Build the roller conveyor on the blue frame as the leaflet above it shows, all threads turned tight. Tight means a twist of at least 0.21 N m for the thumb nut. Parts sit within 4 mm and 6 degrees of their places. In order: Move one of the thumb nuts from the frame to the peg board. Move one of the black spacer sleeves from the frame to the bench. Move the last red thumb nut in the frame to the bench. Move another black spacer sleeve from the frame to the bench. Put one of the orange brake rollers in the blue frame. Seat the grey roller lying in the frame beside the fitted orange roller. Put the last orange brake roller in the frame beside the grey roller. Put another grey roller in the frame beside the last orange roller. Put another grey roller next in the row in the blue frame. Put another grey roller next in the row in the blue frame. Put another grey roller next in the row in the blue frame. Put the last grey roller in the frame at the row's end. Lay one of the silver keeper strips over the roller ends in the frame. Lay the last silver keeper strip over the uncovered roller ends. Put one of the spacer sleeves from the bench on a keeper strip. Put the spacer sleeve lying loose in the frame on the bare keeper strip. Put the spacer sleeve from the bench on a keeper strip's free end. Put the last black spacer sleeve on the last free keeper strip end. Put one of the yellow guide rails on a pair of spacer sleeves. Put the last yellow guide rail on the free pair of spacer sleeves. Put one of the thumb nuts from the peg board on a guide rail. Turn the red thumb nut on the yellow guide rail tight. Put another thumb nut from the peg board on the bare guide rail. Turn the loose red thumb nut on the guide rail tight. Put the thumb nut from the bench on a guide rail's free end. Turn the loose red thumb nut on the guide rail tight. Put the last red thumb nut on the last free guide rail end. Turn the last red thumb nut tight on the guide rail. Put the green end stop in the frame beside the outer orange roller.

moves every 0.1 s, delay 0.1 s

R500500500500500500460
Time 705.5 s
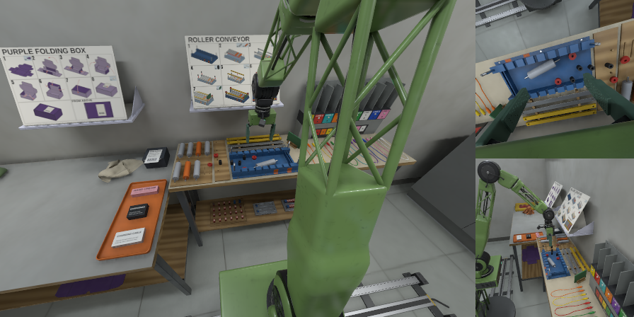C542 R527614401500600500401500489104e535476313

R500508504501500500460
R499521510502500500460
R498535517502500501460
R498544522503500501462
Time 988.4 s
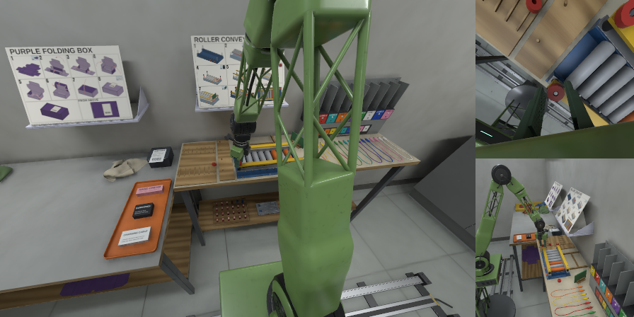C542 R502643388494599508533494594034e522481325

R500500500503460497500
R500500500503460496500
R500500500502460496500
R500500500502460497500
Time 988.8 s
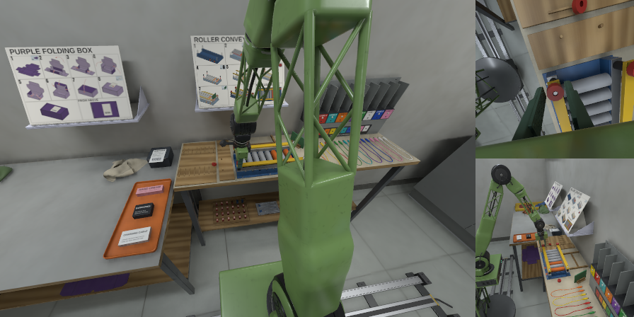C542 R502643389494599509474490596034e522481325

R500500500502460497500
R500499499503460496500
R500500500503460496500
R500500500502460497500
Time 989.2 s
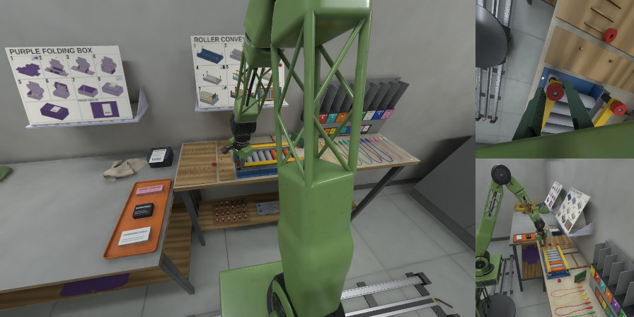C542 R502642388494599509423490564034e522481325

R500500500502460497500
R500500500502460497500
R500500500503460496500
R500501501503460496500
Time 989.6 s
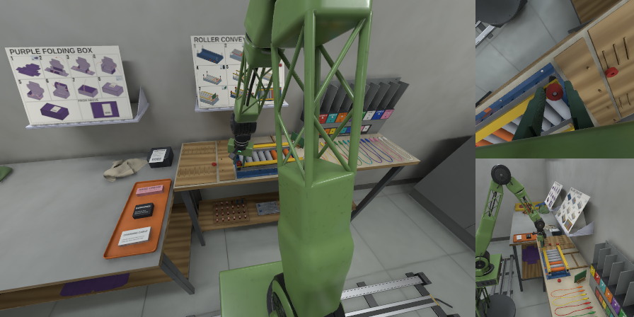C542 R502643388494599509401493509034e522481325

R500500500502460497500
R500500500502460497500
R500500500503460496500
R500500500503460496500
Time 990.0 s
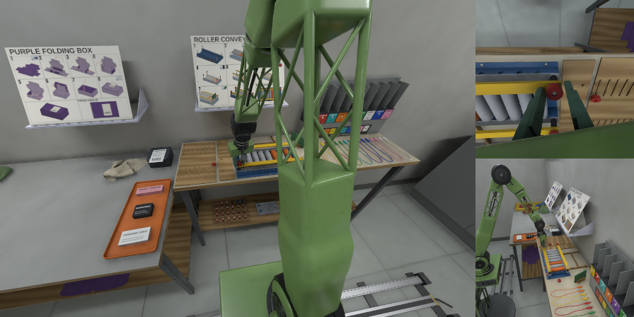C542 R502643389494599509413500450034e522481325

R500500500502460497500
R500500500502460497500
R500500500502460496500
R500500500503460496500
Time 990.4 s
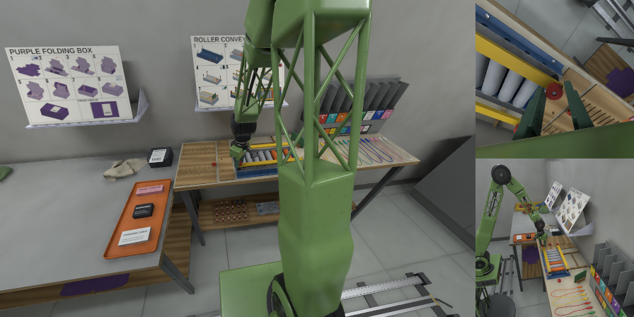C542 R502643388494599508457505410034e522481325

R500500500503460497500
R500500500502460497500
R500500500502460496500
R500500500503460496500
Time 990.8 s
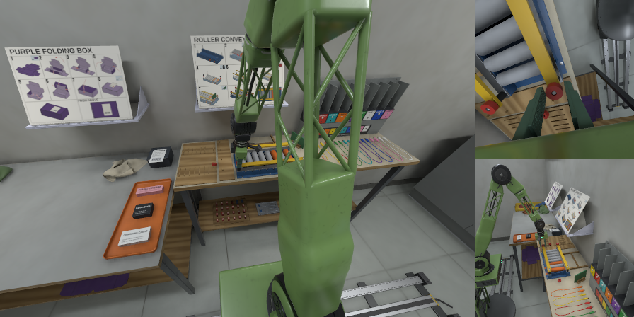C542 R502643388494599508516509402034e522481325

R500500500503460497500
R500500500502460497500
R500500500502460497500
R500500500503460496500
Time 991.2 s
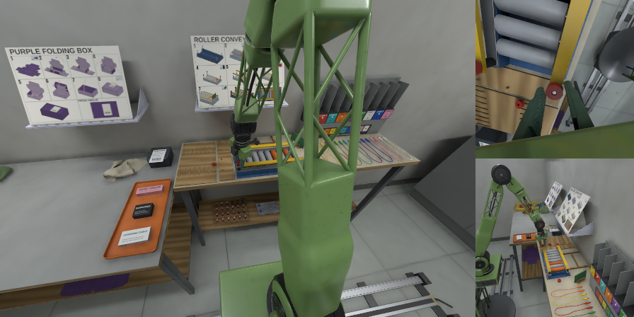C542 R502643388494599508569510429034e522481325

R500500500503460496500
R500500500502460497500
R500500500502460497500
R500500500502463497500
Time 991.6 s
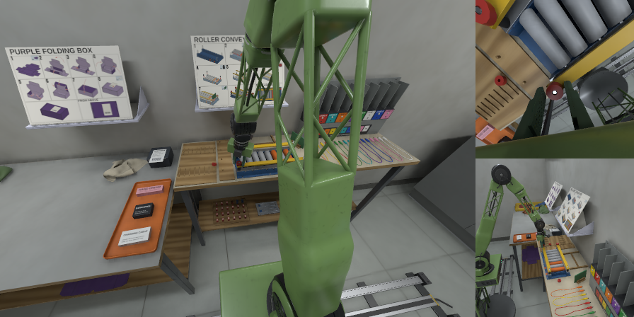C542 R502643388494599509598508481034e522481325

R500500500502477498500
R500500500501492499500
hold
hold
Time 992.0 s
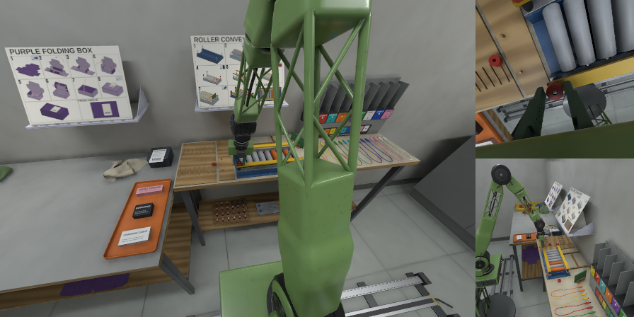C542 R502643388494599509600505502034e522481325

R500500500499517502486
R500500500498534503500
R500500500497540503500
R499500500497540504500
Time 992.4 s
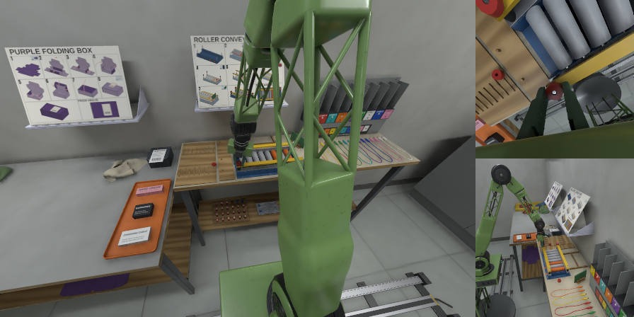C542 R502643388495600508593508463027e522481325

R500500501498540504500
R500500500498540504500
R500500500498540504490
R500500500498540504500
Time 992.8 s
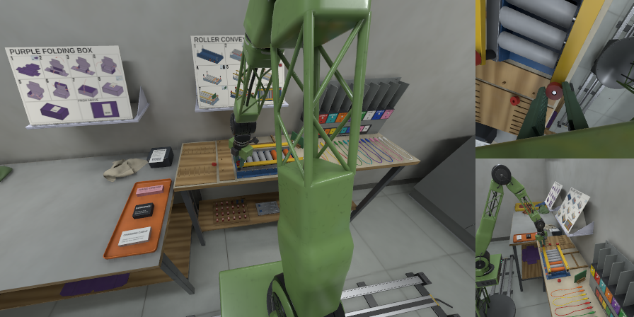C542 R502643388494599508555510417027e522481325

R500500500498540503500
R500500500498540503500
R500500500498540503500
R500500500498540504500
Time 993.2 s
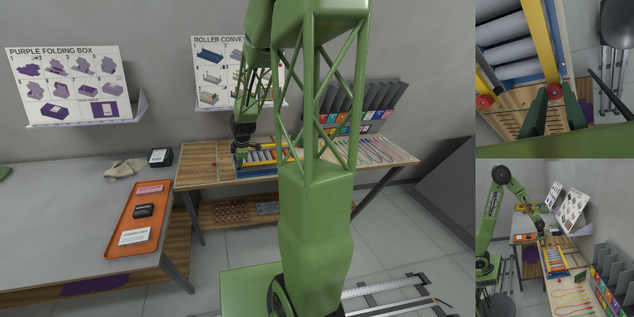C542 R502643389494599509497509400026e522481325

R500500499498540504500
R500500499497540504500
R500500499497540503500
R500500499497540503500
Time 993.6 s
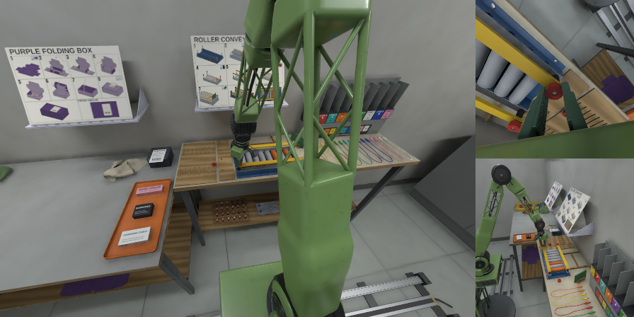C542 R502643389494599509441504419025e522481325

R500500499497540504500
R499500499497540504500
R499500499497540504500
R499500499497540505500
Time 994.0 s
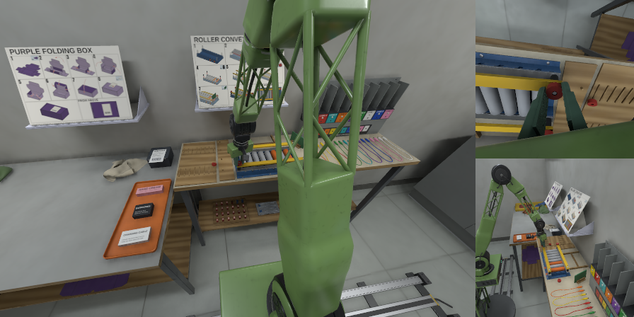C542 R502643389496599509406499467025e521481325

R499500499497540505500
R499501499497540505500
R499501499497540506500
R499501499498540506500
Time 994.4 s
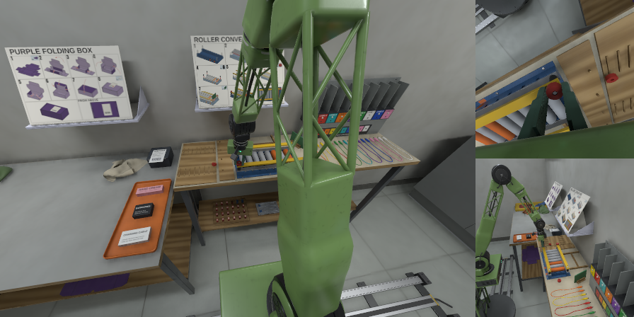C542 R502643389496600509404494526025e521481325

R499500499498540506500
R499500499498540505500
R499500499498540505500
R498500499498540505500
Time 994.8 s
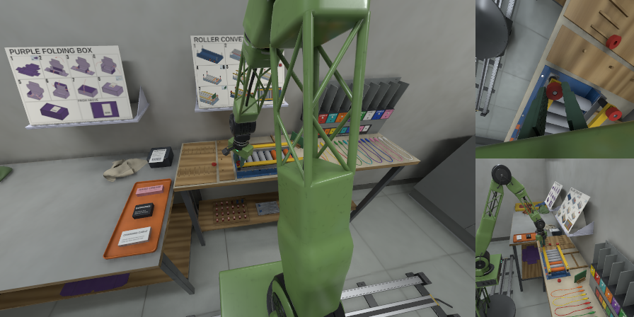C542 R503643389496600509436491577025e522481325

R498500499498540505500
R499500499498540505500
R499500499498540505500
R499500500498540504500
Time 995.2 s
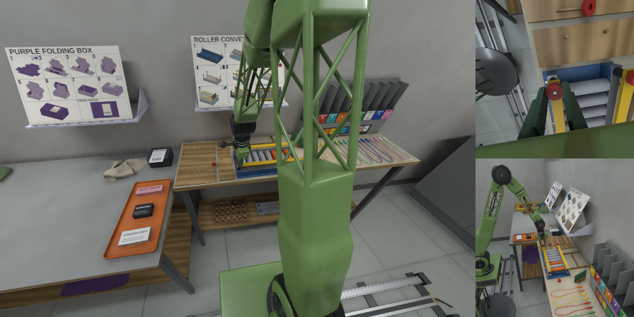C542 R502643389495600508492491599025e522481325

R499500500498540504500
R499500500498540504500
R499500500498540504500
R499500500498540503500
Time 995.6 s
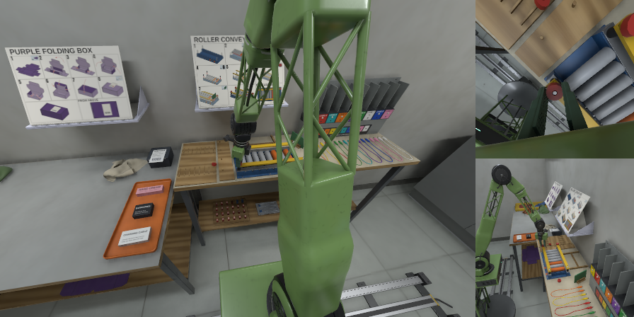C542 R502643389494599508550496587025e522481325

R499501500498540503500
R499501499498540504500
R499501499497537504500
R499500499498523503500
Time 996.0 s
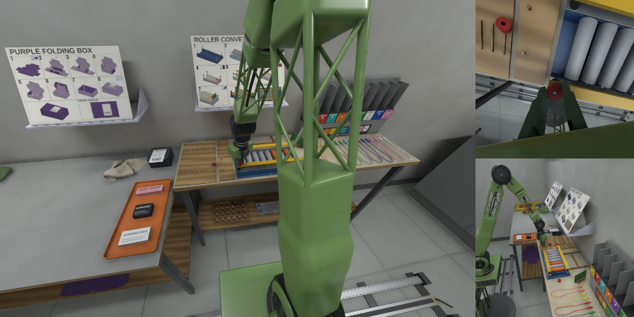C542 R502643389495599509590500545025e521481325

R499500499499508502500
hold
hold
R499500499500483500510
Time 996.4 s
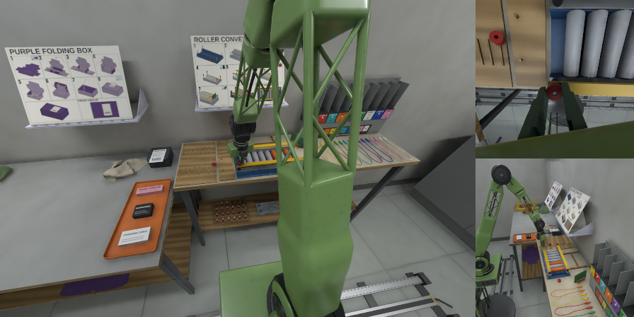C542 R502643389495599510593501538025e521481325

R499500499501466498509
R499500500502460497500
R499500500502459497500
R500500500502459497500
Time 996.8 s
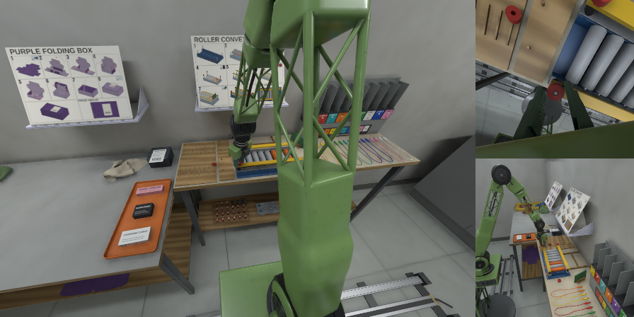C542 R502643389495599509559496580034e522481325

R500500500502460497500
R500500500502460497500
R500500500502460497500
R500500500503460496500
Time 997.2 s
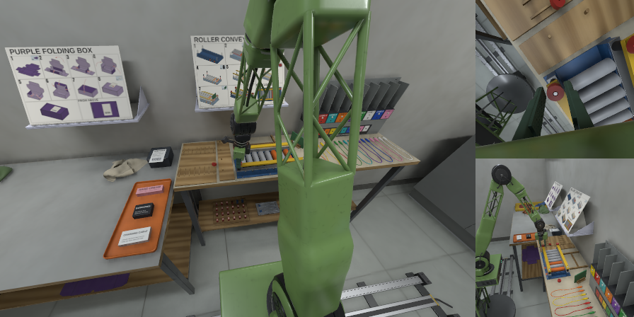C542 R502643388494599508503492600034e522481325

R500500500503460496500
R500500500502460497500
R500500500502460497500
R500500500503460497500
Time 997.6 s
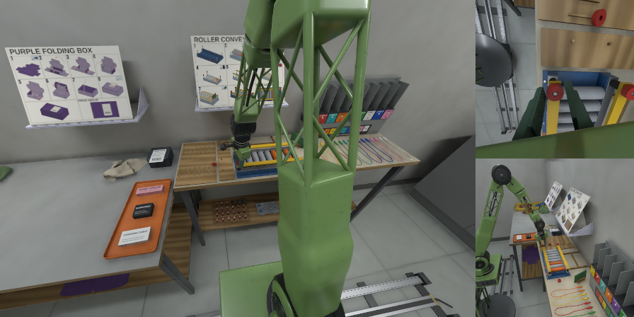C542 R502643388494599509446490583034e522481325

R500500500503460496500
R500500500502460496500
R500500500502460497500
R500500500502460497500
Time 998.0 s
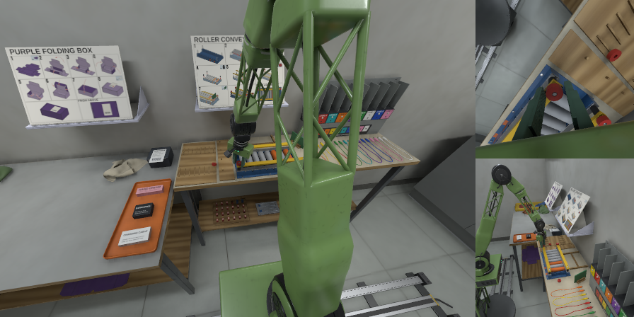C542 R502643389494599509405491530034e522481325

R500500500503460496500
R500500500503460496500
R500500500502460497500
R500500500502460497500
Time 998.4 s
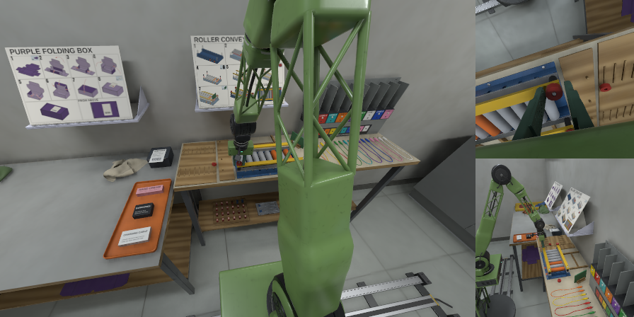C542 R502643389494599509403496478034e522481325

R500500500502460496500
R500500500503460496500
R500501500503460497500
R500500500502460497500
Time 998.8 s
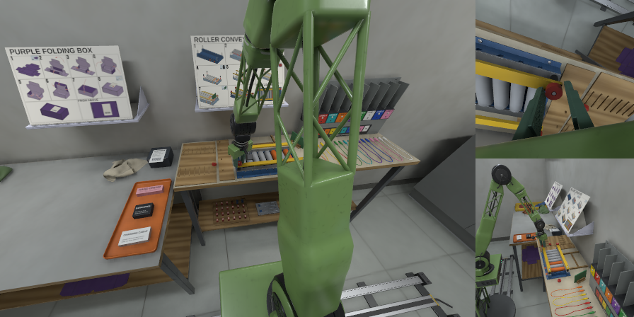C542 R502643389494599509432503426034e522481325

R500500500502460496500
R500500500503460496500
R500500500503460497500
R500500500502460497500
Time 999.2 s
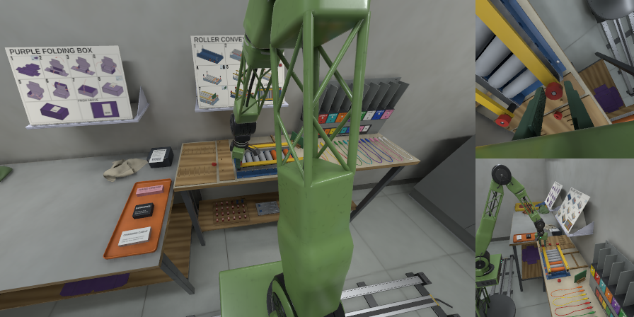C542 R502643389494599509486508401034e522481325

R500500500502460496500
R500500500502460496500
R500500500503460497500
R500500500503460497500
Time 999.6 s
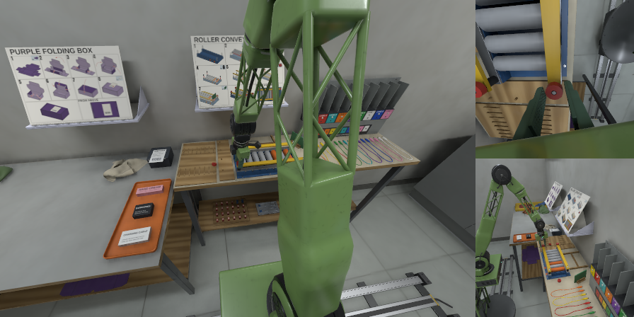C542 R502643389494599509545510411034e522481325

R500499499502460497500
R500500500502460496500
R500501501503460496500
R500500500503460497500
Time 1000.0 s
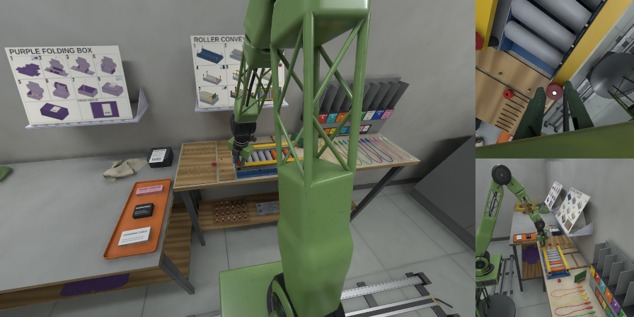C542 R502643389494599509588509453034e522481325

R500500500502460497500
R500500500502462497500
R500500500502476498500
hold
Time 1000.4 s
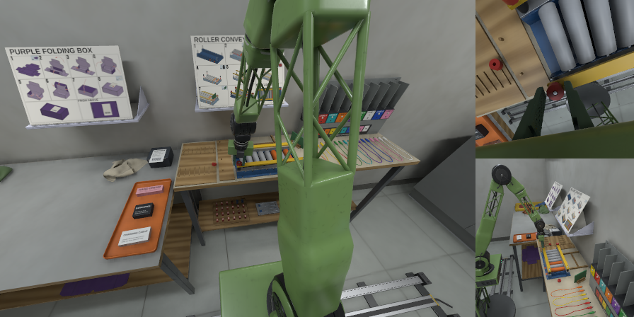C542 R502643389494599509600506502034e522481325

R500500500500499500500
hold
R500500500
R500499500500503500484
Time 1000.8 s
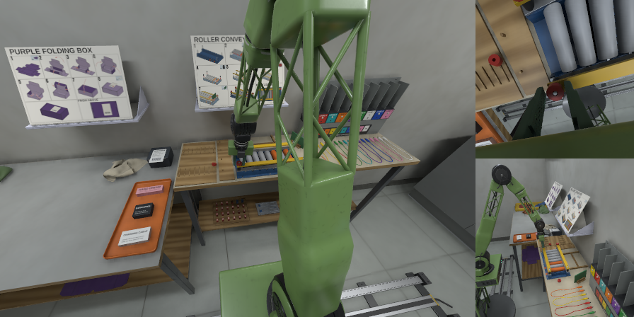C542 R502643389494599509600506503034e522481325

R500500500499517501500
R500500500498533503500
R499500499497540504500
R499500499497541504500
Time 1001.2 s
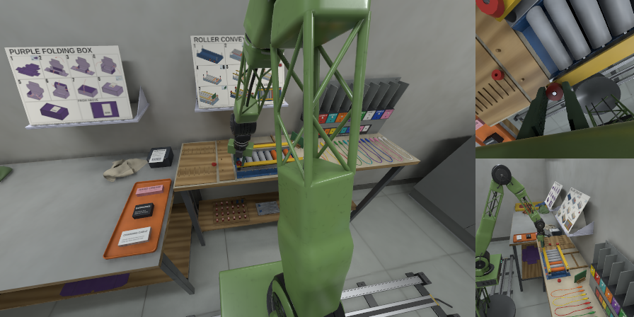C542 R502643389495599509593508463027e522481325

R499500499497541504500
R499500500498542504500
R499500500498542505500
R499500500498541505500
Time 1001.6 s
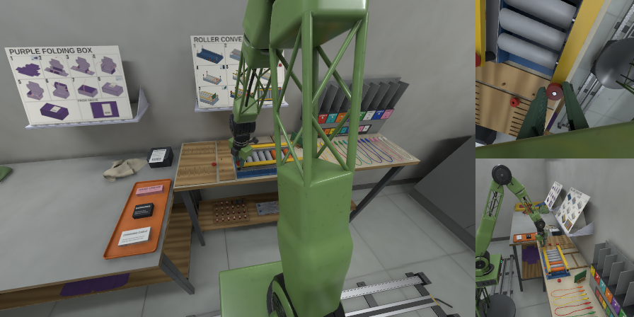C542 R502643389496600508554509416027e521481326

R499500500499541505500
R499500500499541504500
R499500500499541504500
R499500500498542504500
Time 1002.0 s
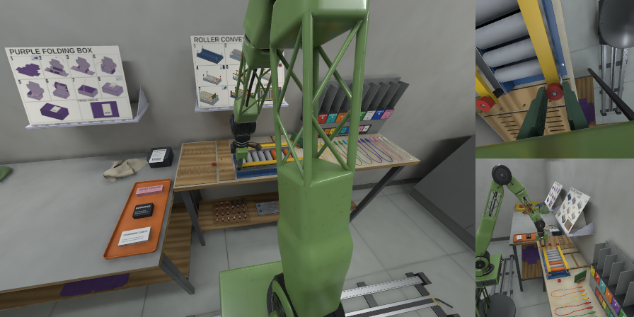C542 R502643389495600509495508400027e522481325

R499500500498541504500
R499500500498541504500
R499500499498541504500
R499500499497541504500
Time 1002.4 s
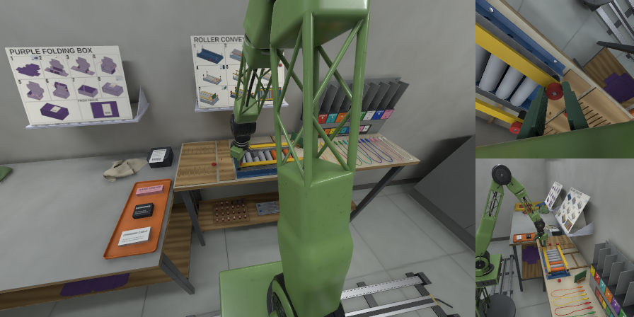C542 R502643389495599509437504422027e522481325

R499500499497541504500
R499500499497541504500
R499501499497541504500
R499501499497541505500
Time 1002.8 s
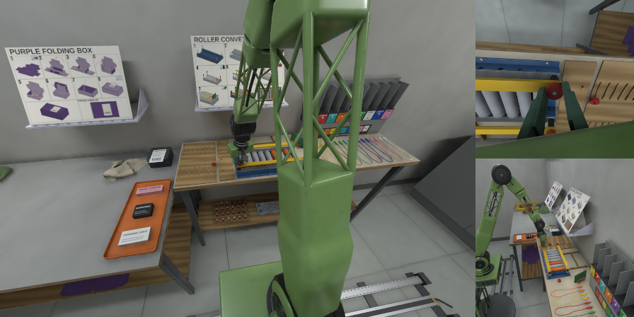C542 R502643389495599509404498473027e521481325

R499501499497541505500
R499500499497541505500
R499500499497541505500
R499500499497541506500
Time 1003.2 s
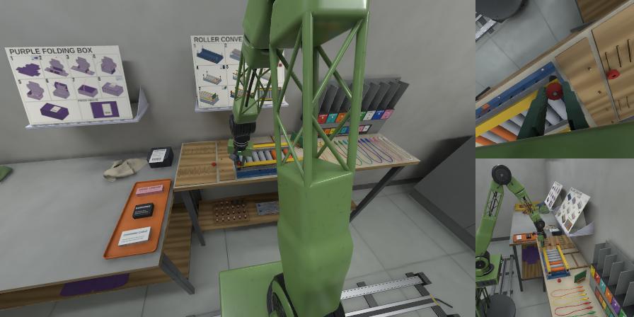C542 R502643389496600509406493534027e521481325

R498500499497541506500
R499500500498541505500
R499500500498541505500
R499500500498541505500
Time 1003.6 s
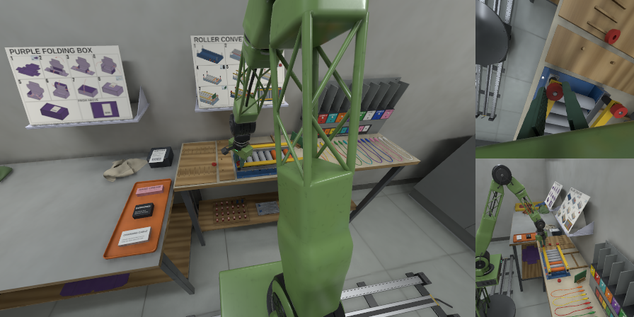C542 R502643389495600508444491582027e522481326

R499500500499541505500
R499500500499541504500
R499500500498540504500
R500500500499527503500
